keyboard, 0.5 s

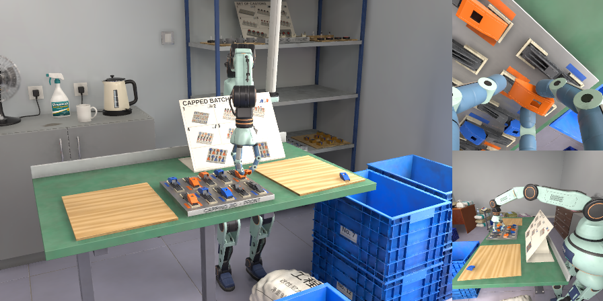R 57 517 1480, 0 100 -7, 57 -6 -82, 33, tips 0 -34 147, 17 9 147, -17 10 147. Base. Camera 603, 0 29 96, 100 1 0

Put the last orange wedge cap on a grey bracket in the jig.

> a29 f17 s5 e8 x15
